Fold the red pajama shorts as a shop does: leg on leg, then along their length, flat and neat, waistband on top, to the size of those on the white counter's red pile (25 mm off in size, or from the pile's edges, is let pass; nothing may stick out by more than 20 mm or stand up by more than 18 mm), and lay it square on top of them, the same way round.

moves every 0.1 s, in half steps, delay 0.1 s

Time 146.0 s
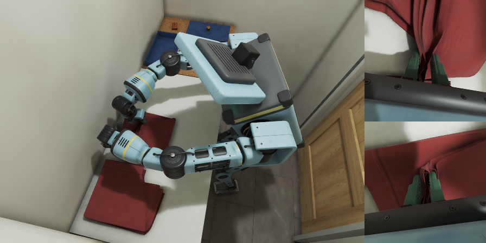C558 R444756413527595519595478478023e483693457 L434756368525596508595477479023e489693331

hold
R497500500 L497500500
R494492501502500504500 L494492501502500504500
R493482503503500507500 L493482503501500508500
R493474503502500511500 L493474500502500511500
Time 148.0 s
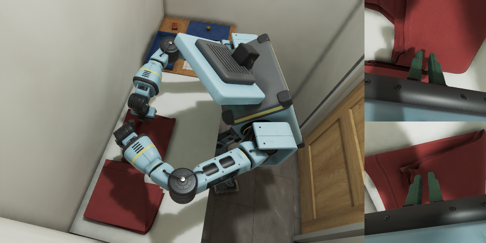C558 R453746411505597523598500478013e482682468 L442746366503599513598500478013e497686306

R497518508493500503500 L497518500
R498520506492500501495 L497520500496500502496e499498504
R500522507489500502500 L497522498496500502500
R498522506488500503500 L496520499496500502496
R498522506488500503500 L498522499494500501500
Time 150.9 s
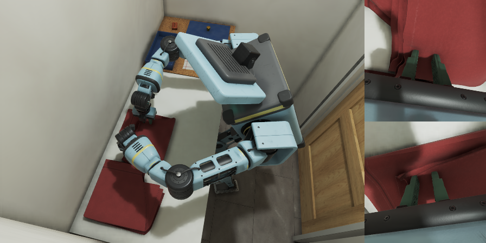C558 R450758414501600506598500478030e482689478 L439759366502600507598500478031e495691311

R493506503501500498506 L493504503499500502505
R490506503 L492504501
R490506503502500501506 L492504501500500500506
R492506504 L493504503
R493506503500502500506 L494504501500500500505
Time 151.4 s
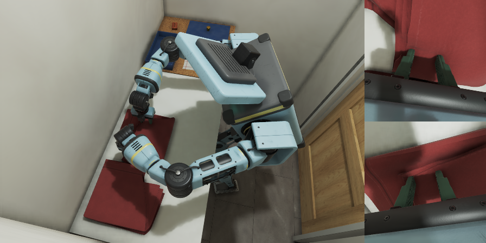C558 R448758414502600507598500478040e482689477 L438759366502600507598500478041e494691313

R492506504 L493504503
R492506504500500500506 L493504503500500500505
R492506504 L493504503
R492506504500500500506 L493504503500502500505
R490506503 L492504501
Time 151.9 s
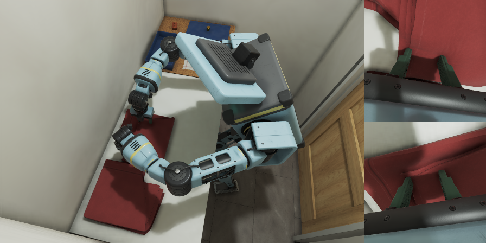C558 R447758415501600506598500478055e482689478 L436759367502600507598500478055e494691314

R493506503501500498506 L494504501499500502506
R493506503 L493504503
R493506503502500501505 L493504503500500500505
R493506503 L493504503
R493504503500500500505 L494504501500500500505
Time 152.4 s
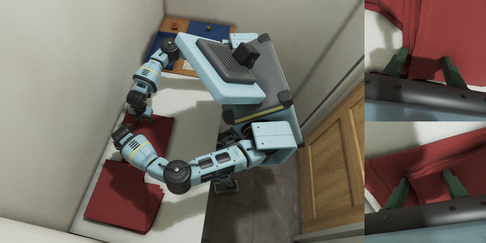C558 R445758415501600507598500478066e482689477 L435759367502600507598499478066e493692316

R493504503 L493504503
R493506503500500500505 L493504503500502500505
R493504503
R493504503 L494504501
hold
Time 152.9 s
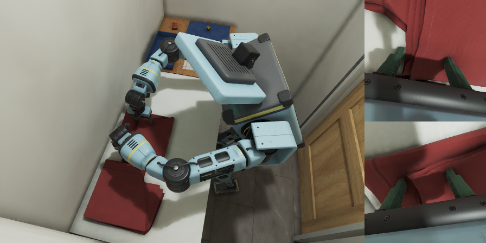C558 R444758416502600506598499478076e482690476 L434759367503600507597499478076e492692318

hold
hold
R499496502 L499496502
R500488500 L499486502
R500482500 L500480500
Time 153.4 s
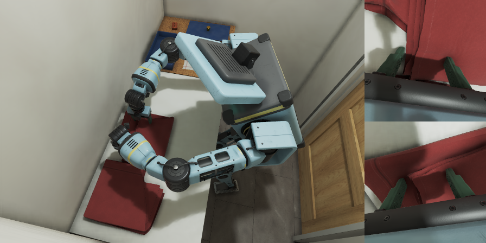C558 R444757416502600506598499478076e482689477 L433758367502600507597499478076e492691317

R503476500 L503476500e503478492
R506474499 L506476499
R506478499 L506478499
R508486499503500500500 L508484499502500501500
R511492498506500499496 L513490499504500501496
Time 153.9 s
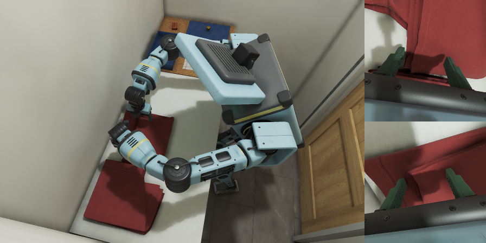C558 R445752416502600507598500478076e482686477 L435752367502600507597500477076e493687315

R520494497507500500500 L520492497506498499500
R527494497508500499500 L525492496507498500494
R532496496508500499500 L532494496507500500500
R539496494510500500495 L539496494507500500500
R546496494510500500500 L546496491507500497500
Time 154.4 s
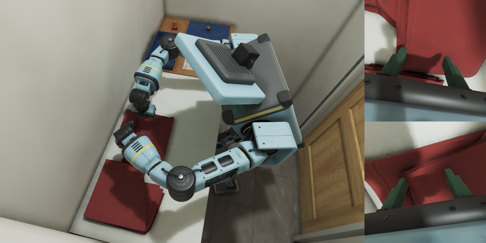C558 R453750415502599515597501478067e482684476 L442751366501599513598502478069e497687306

R552498493508498499500e501486496 L551496490507500497495
R555498496508498499500 L555496493507500500500e530492452
R559498493508500499496 L557496492507500500500
R559498493506500499500 L559496491506500499500
R559500493506500499500 L561502490506500499497
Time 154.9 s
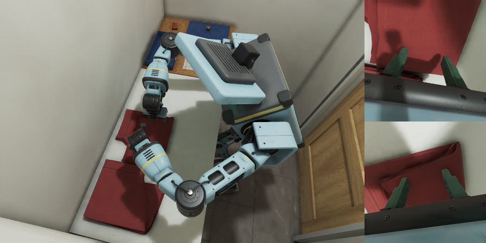C558 R468750413502597522598503479063e483681474 L458750364501598519598503479064e505686293

R556498494506500499500 L556500491506500499500
R555500493506500499497 L553500492506500499500
R548500495506500499500 L546500494504500498500
R540500497506500499500 L539500494
R522500496 L522500496503500500500
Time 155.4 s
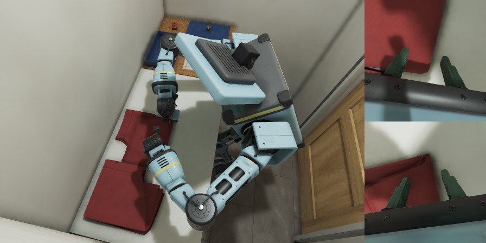C558 R482749411502596527598504479060e483680471 L471749362502597523598503479061e513687285

hold
R500500500 L500500500
hold
hold
R500504500 L500504500
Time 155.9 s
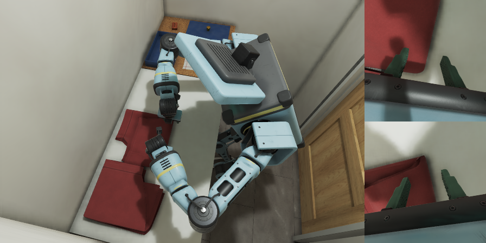C558 R483749411502596528598504479060e483680471 L472749362502597525598504479061e513688284

R500510500 L500510500e498496503
R501514498 L501514498
R503514500 L501514498
R503516500 L503516500
R502516501 L502516501
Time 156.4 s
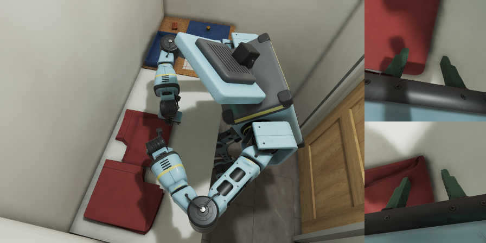C558 R483753411502596528598504479060e482682470 L473753361502597524598504479061e513688284

R502518501 L502518501
R501518498 L503518500
R501518498 L501516498
R502516501 L501516498
R502512501 L500514500
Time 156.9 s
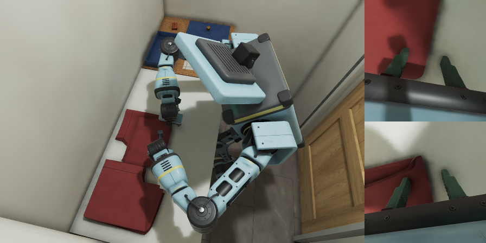C558 R484758411502596528598504479060e482684470 L473758361502597524598504479061e513691284

R500510500 L500510500
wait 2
L500504500
hold
R503504500
R506504499 L506502499
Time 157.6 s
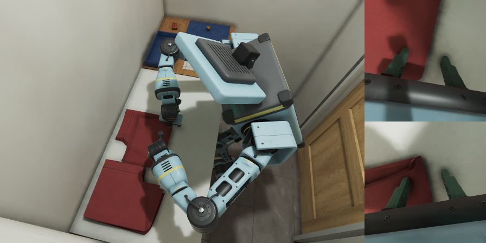C558 R484758411502596528598504479060e482685470 L473759361501597525598504479061e513691284

R508504499 L510502497
R514504498 L515502496
R520504497 L518504496498500499497
R521504495 L518504496
R521504495 L521502495
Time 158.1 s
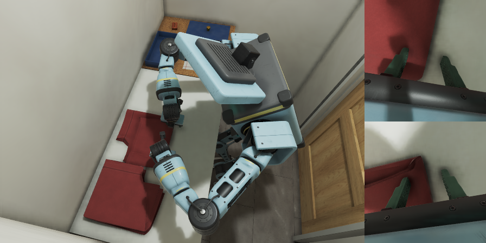C558 R487758410501596528598505479060e482685469 L476759361501597524598504479059e515691282

R522504496 L521502495
R522504496 L521504495
R522504496 L519504494
R520504497 L518502496
R517504497 L515502496
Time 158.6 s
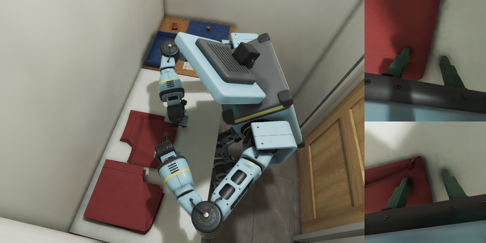C558 R491758409501596528598505479060e482685467 L481759360501597524598504479059e518691280

R514504498 L512504497
L510504497
hold
hold
hold
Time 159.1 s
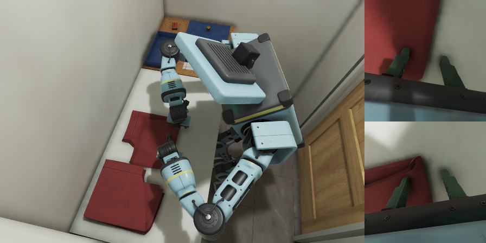C558 R493758409501596528598505479060e482685467 L483759359501597524598504479059e519691279

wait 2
B499500500
hold
R504504501 B498500501
hold
B498501501
B497501501
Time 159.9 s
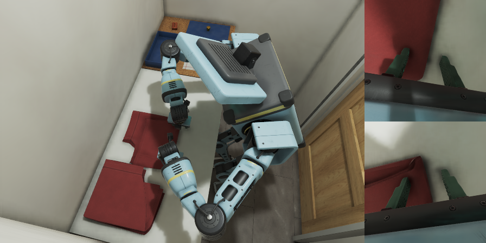C558 R494758409501596528598505479060e483685467 L484759359501597524598504479059e520691279

B497500502
B497500502
B497500502
B496501501
B496501501
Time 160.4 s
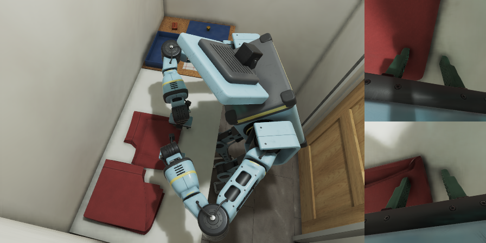C558 R496758408501596528598505480060e484685466 L486759358501597524598504480059e523691278

B495501502
B495500503
B495500502
B496500502
B495501502
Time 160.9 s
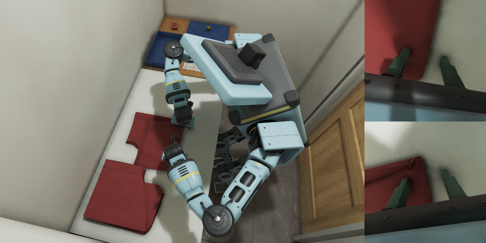C558 R499758407501596528598505481060e487685465 L489759357501597524598504481059e526691278

B495501502
B495501502
B495501503
B495500503
B494500502
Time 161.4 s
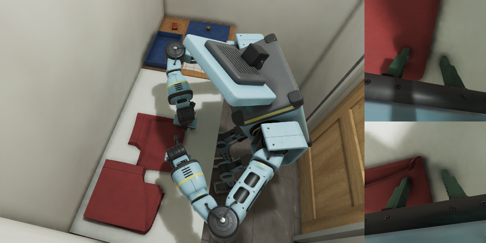C558 R502758406501596528598505481060e489685464 L492759356500597524598504482059e530691277

B494501502
B495501502
B495501503
B495500503
B495500502
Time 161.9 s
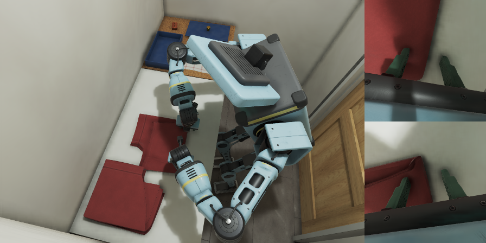C558 R505758405500596528598505482060e491685462 L496759355500597524598504482059e534691276

B495501502
B496501502
B496500502
B496500502
B496501502
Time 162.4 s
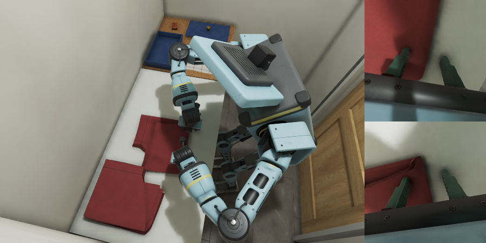C558 R507758404500596528598505483060e493685462 L499759354500597524598504483059e538691276

B496501501
B496500501
B497500501
B498500502
B498500501
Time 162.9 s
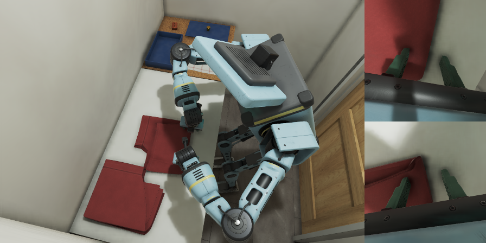C558 R509758404500596528599505484060e495685461 L501759354500597524599504484059e540691275

B498501501
hold
B498500501
hold
hold
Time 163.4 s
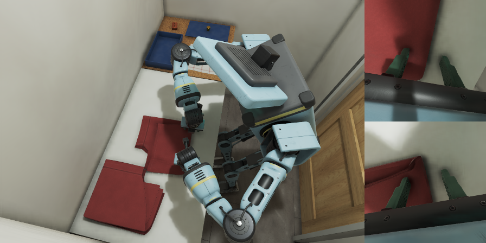C558 R510758403500596528599505484060e496685461 L502759353500597524599504484059e542691275

hold
hold
hold
B499500500
B498500501
B498500501
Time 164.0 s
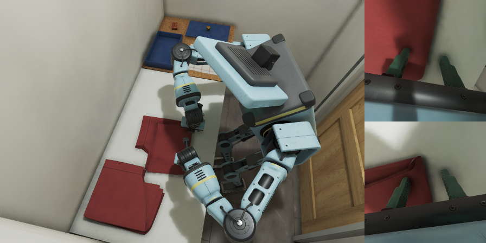C558 R510758403500596528599505484061e496685461 L502759353500597524599504484059e542691275

B498501501
B497501501
B497500501
B497500501
B497500502
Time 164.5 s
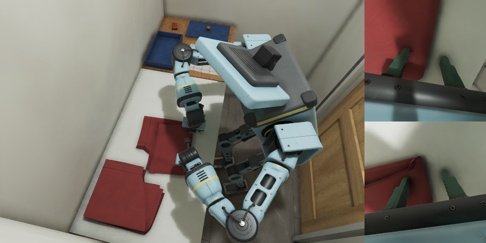C558 R512758403500596528599505484060e497685460 L504759353500597524599504484059e544691275

B496501502
B496501502
B496501502
B496500502
B495500502
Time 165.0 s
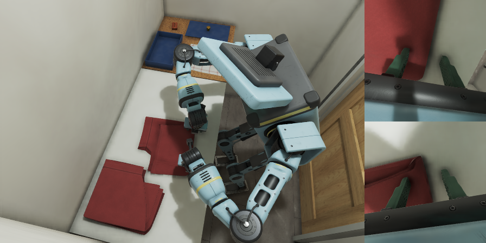C558 R514758402500596528599505485060e499685459 L507759352499597524599504485059e548691274

B495500502
B495501502
B495501502
B495501502
B495501503
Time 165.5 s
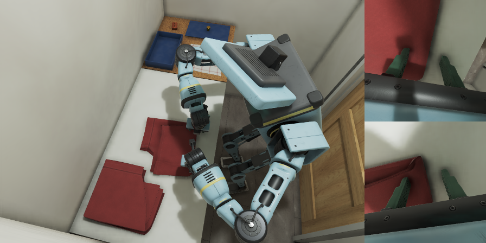C558 R517758401499596528599505486060e501685458 L510759351499597524599504486059e551691274

B495500503
B495500502
B495501502
B494501502
B494501503
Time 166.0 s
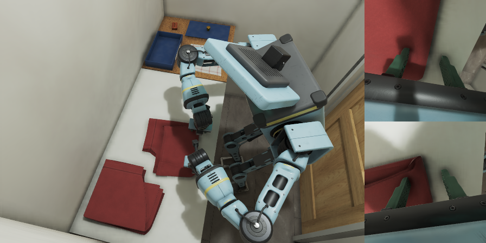C558 R519758401499596528599505487060e504685457 L513759350499597524599504487059e556691273

B495500503
B495500502
B495501502
B495501502
B496500502
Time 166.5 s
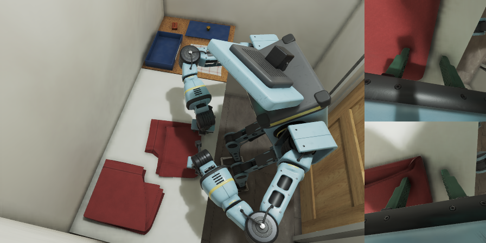C558 R522758400499596528599505488060e506685456 L517759349499597524599504488059e560691273

B496500502
B496501502
B496501501
B497500501
B497500502
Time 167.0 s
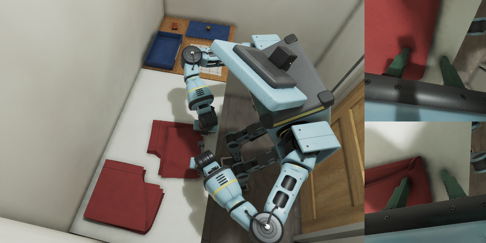C558 R525758399499596528599505488060e508685456 L519759349499597524599504488059e563691272

B497500502
B497501501
hold
B498500501
hold
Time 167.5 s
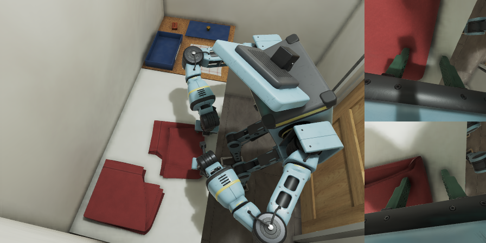C558 R526758399499596528599505489060e509685455 L521759348498597524599504489059e565691272

hold
B499500500
hold
hold
hold
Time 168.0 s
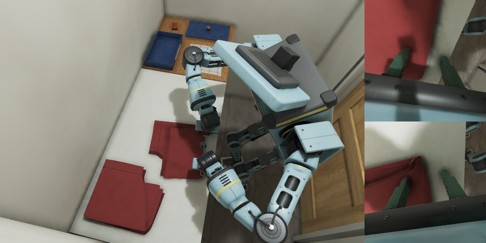C558 R527758399498596528599505489060e510685455 L522759348498597524599504489059e565691272

B499500501
B498501501
hold
B498500501
B497500502
